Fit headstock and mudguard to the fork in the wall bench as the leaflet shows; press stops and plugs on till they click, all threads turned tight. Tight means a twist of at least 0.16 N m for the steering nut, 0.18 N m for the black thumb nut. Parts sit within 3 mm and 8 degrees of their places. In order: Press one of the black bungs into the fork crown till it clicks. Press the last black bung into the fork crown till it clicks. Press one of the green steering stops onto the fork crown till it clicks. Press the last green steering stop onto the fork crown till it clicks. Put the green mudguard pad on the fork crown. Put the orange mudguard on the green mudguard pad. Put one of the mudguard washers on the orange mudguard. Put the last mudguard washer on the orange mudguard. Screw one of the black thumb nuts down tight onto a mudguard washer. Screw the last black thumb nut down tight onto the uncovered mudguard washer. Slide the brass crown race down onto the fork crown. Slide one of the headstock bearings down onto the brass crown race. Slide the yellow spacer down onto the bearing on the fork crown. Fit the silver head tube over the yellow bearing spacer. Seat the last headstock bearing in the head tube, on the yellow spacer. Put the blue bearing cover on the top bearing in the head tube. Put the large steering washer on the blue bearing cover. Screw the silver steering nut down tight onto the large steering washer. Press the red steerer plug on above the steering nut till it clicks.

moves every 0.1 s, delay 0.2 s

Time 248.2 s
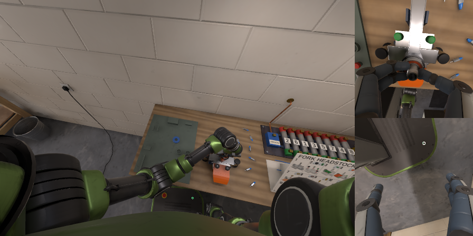C557 R554797229503600508537491593126t500425646i512574647m488574647e552655227 L573695309500600500598500480014t500515626i512484628m488484630e481649269

L493510501t500501502
L493510500
L494510498
L496510498
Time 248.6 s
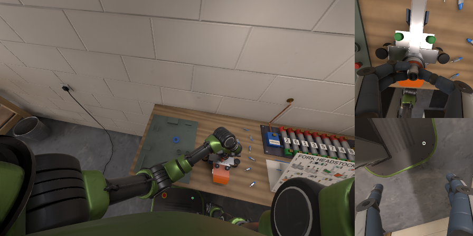C557 R553797229503600508537491593126t500425646i512574647m488574647e551656227 L572695310501600501598499480014t500516626i512485628m488484630e480649269

L498510498t500499502
L499510499i500500502m500501500
L499511500
L497516500
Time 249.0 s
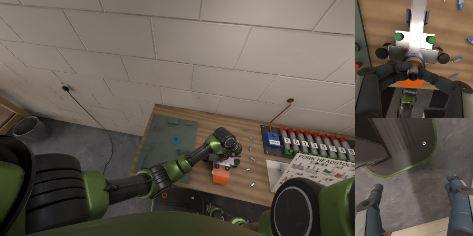C557 R553797229503600508537491593126t500425646i512574647m488574647e551655227 L572695309501600501598499480014t500515626i512485628m488484630e481649269

L496523501
L495526501t500501502i500500501m500499500
L495529501t500502503i500501502
Lt500501503m500500501
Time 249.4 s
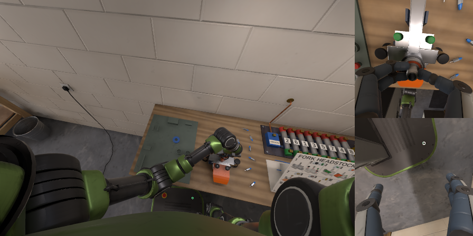C557 R554797229504600508537491593126t500425646i512574647m488574647e552656227 L573695310501600501598499480013t500514625i512484627m488485629e482649270

L494527501t500499502i500504502m500501501
L494517501t500497502i500505502m500503501
L494508501
L495506501
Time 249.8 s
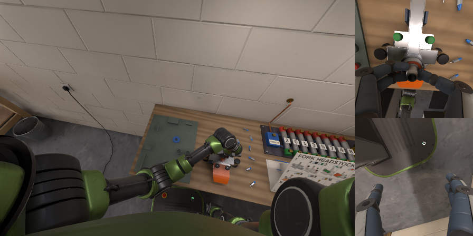C557 R554797230504600509537491593126t500425646i512574647m488574647e552656228 L573695310502600502598499480013t500514624i512483626m488485627e482649270

L495506500
hold
Lt500498501i500503501m500501500
Lt500499501i500502501m500499500
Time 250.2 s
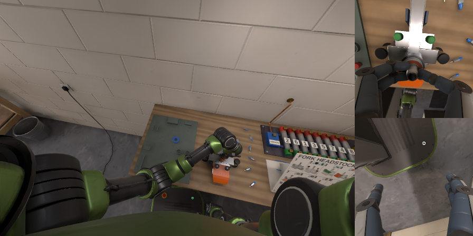C557 R553797229503600508537491593126t500425646i512574647m488574647e551655227 L572695309500600501598500480012t500514625i512484628m488486629e481649269

Lt500500502m500498501
Lt500501502i500500502m500497501
L497509500t500502503
L498510500i500499502
L498510501
L497510503
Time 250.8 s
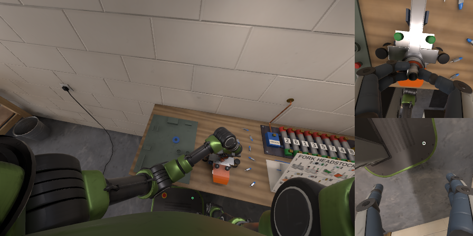C557 R553797229503600508537491593126t500425646i512574647m488574647e551655227 L572695309500600500598500480014t500515626i512485628m488484630e481649269

L496510503t500503503
L494510503m500499501
L493510502
L493510501t500502503
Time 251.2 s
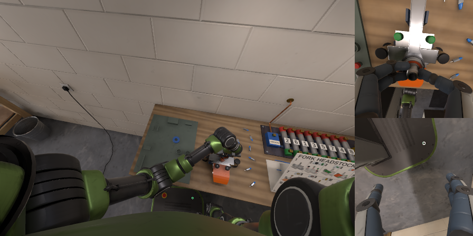C557 R554797229503600508537491593126t500425646i512574647m488574647e551656227 L572695310501600500598500480014t500515626i512484628m488484630e481649270

L494510499t500501502i500499502m500499500
L495511498
L496511498
L497510498
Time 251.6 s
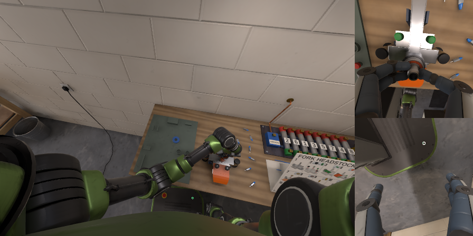C557 R553797229503600508537491593126t500425646i512574647m488574647e551655227 L572695309501600501598499480014t500516626i512485628m488483630e480649269

L498510499t500500502i500500502m500501500
L499511500t500499502
L498517500
L496523501i500501501
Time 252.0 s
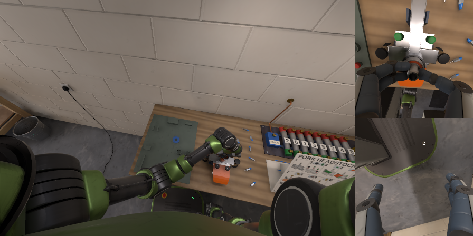C557 R554797229503600508537491593126t500425646i512574647m488574647e551655227 L572695309501600501598500480014t500515626i512485628m488483630e481649269

L495527501t500501502
L495529501i500501502
L494530501t500500502i500503502m500501501
L495528501t500498502i500504502m500502501
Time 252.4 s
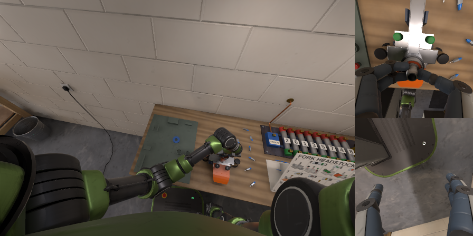C557 R554797229504600509537491593126t500425646i512574647m488574647e552656228 L573695310501600501598499480013t500514625i512483627m488484628e482649270

L494517501t500497502i500505502m500503501
L494507501
L494505501
hold
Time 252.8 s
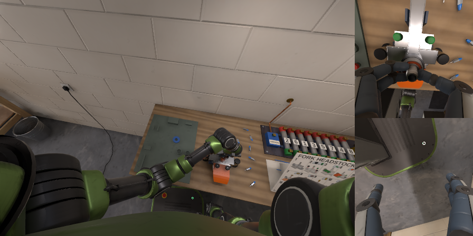C557 R554797230504600509537491593126t500425646i512574647m488574647e552656228 L573695310502600502598499480013t500514624i512483626m488485627e482649270

hold
Lt500498501i500503501m500501500
Lt500499501i500502501m500499500
Lt500500502i500501501m500498501
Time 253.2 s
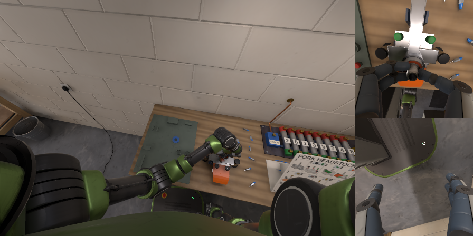C557 R553797229503600508537491593126t500425646i512574647m488574647e551655226 L572695309500600501598500480012t500514626i512484628m488486629e480649269

L496508500t500501503i500500502m500497501
L497509500t500502503i500499502
L498510500m500498501
L498510501
L498510503
L496510503t500503503m500499500
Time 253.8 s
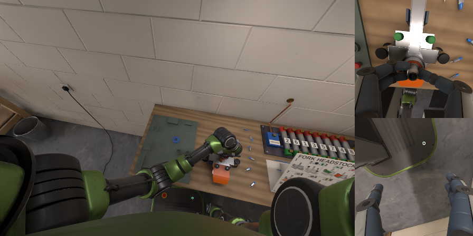C557 R553797229503600508537491593126t500425646i512574647m488574647e551655227 L572695309500600500598500480014t500515626i512485628m488484630e481649269

L495510503i500499502
L493510502
L493510501t500502503
L494510500
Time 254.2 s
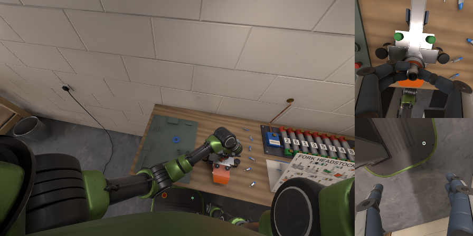C557 R554797229503600508537491593126t500425646i512574647m488574647e551656227 L572695310501600500598500480014t500515626i512485628m488483630e481649270

L495510498t500500502i500499501m500501500
L496510498
L497510498
L498510499
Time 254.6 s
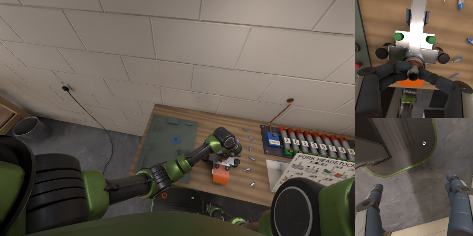C557 R553797229503600508537491593126t500425646i512574647m488574647e551655227 L572695309501600501598499480014t500515626i512485628m488483630e480649269

L499511500
L497517500
L496524501
L495528501
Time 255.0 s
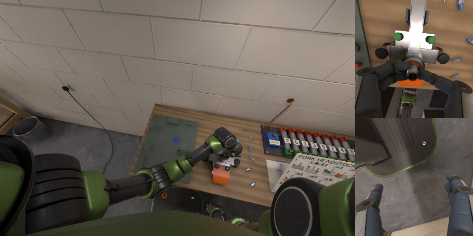C557 R554797229503600508537491593126t500425646i512574647m488574647e551655227 L572695309501600500598500480013t500514626i512484628m488484630e481649269

L494530501t500500502i500502502m500501500
L494530501t500499502i500504502m500502500
L494528501t500498502i500505502m500503501
L494518501
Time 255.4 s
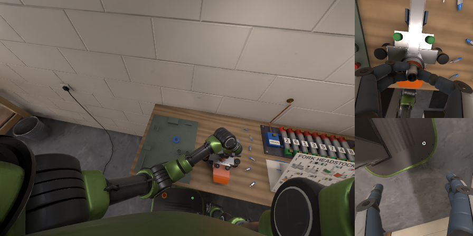C557 R554797230504600509537491593126t500425646i512574647m488574647e552656228 L574695310502600501598499480013t500514624i512483626m488484628e482649270

L494507501
L494505501
hold
Lt500497501
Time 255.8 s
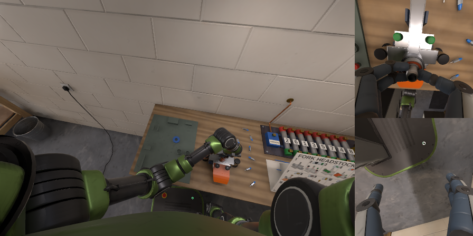C557 R554797229504600509537491593126t500425646i512574647m488574647e552656228 L573695310501600502598499480013t500514624i512484626m488486628e482649270

hold
Lt500499501i500502501m500499500
Lt500500502i500501501m500498500
L496506500i500500501
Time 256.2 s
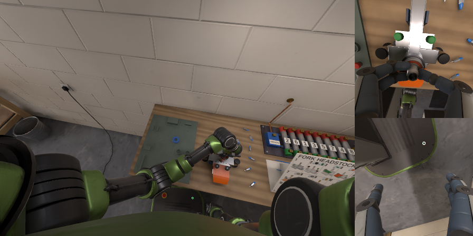C557 R553797229503600508537491593126t500425646i512574647m488574647e551655226 L572695309500600501598500480012t500515625i512485628m488487629e481649269

L496502500t500500501m500500501
L496496500t500501500i500499500m500501500
L496493500t500502500i500498500m500499500
L497491500t500503500i500496500m500497500
L498491500t500503499i500495500m500495500
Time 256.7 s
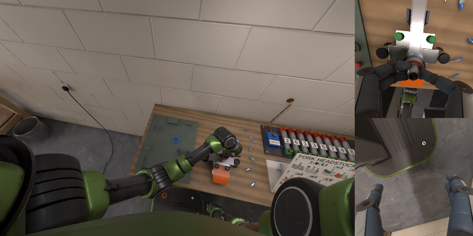C557 R553797229503600508537491593126t500425646i512574647m488574647e551655226 L571694309500600500598500480015t500517626i512485629m488486629e480649269

Lt500513501i500487501m500486501
Lt500522512i500483510m500481509
Lt500518511i500485509
L499500500t500512509i500489508m500487508
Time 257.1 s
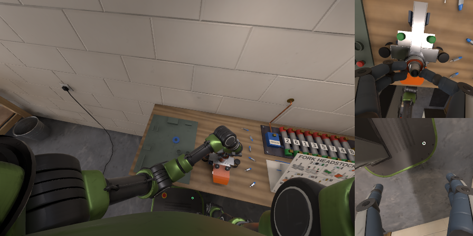C557 R553797228503600508537491593126t500425646i512574647m488574647e551655226 L571692309500600500598500480025t500521626i512479629m488480630e481649269

L499502500i500494504
L499506499
L499511499t500500501i500498501
L499516499
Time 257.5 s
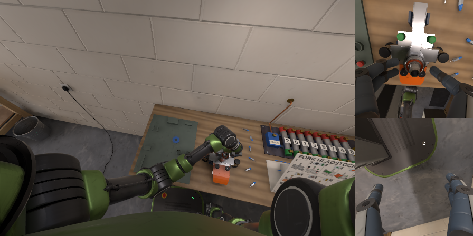C557 R553797228503600508537491593126t500425646i512574647m488574647e551655226 L571692309500600500598500480061t500540638i512463639m488462639e481649269

L499519499
L499520499
L498519499
L499514499
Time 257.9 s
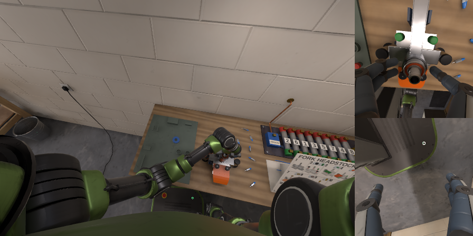C557 R553797228503600508537491593126t500425646i512574647m488574647e551655226 L571696309499600500598500480062t500540639i512462640m488461640e480649269

L499510499
hold
hold
hold
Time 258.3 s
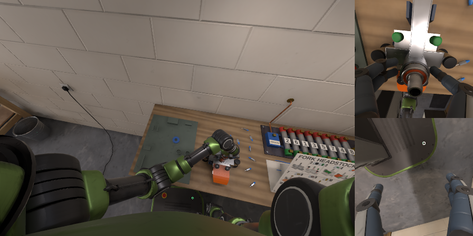C557 R553797228503600508537491593126t500425646i512574647m488574647e551655226 L571701309499600500598500480062t500540639i512461640m488461640e480649268

hold
Lt500496494i500504494m500504494
Lt500495493i500505493m500505493
Lt500495493m500505493
Lt500495494i500504495m500504495
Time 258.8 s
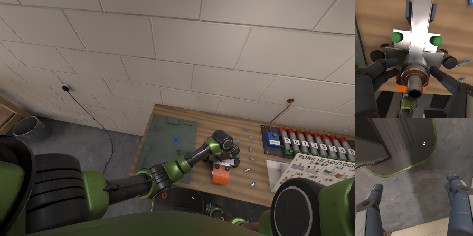C557 R553797228503600508537491593126t500425646i512574647m488574647e551655226 L571702309500600500598500480060t500539638i512462639m488462639e480649268

Lt500495497i500504497m500505497
Lt500500501i500504498
Lt500501501i500504499m500505499
Li500505500m500505500
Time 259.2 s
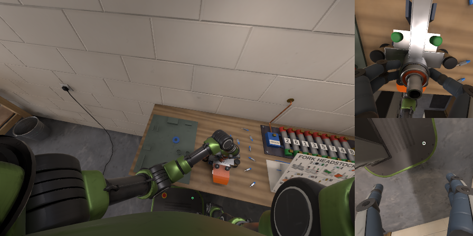C557 R553797228503600508537491593126t500425646i512574647m488574647e551655226 L571702309499600500598500480047t500534630i512469631m488470631e480649268

Lt500499500i500501500m500501500
Lt500493498i500503499m500502499
Lt500487496i500506498m500505498
Lt500484494i500509497m500509497
Lm500509497
